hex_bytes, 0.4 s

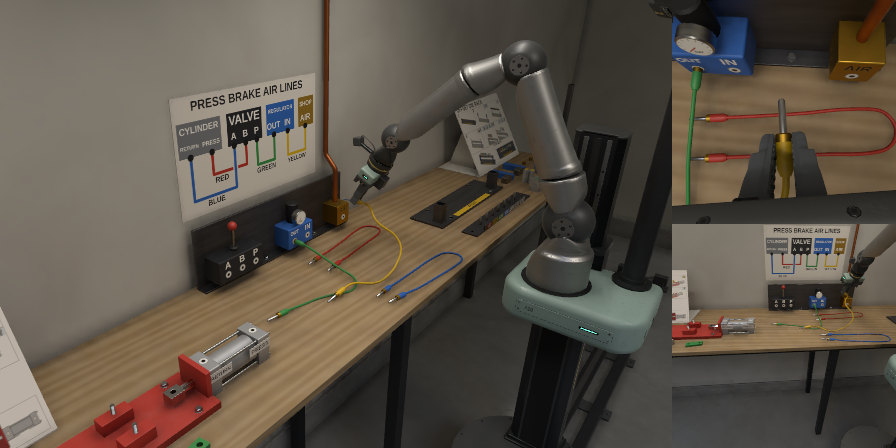R 67 583 1444, -43 87 25, 50 0 87, 13. Camera 1598, 1 42 91, 100 -2 0

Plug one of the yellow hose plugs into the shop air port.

6AEB0CAF47567E692BFF5
